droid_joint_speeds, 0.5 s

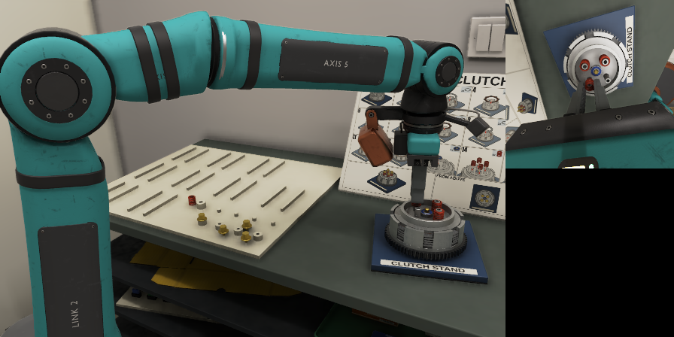R joints 48 2 98 0 80 -142, 474 -453 962, 0 0 -100, -100 -7 0, 16. Camera -292 -443 1312, 86 35 -37, 35 -94 -6

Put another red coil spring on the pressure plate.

[0.00, 0.00, 0.02, 0.00, -0.03, 0.00, 1.00]
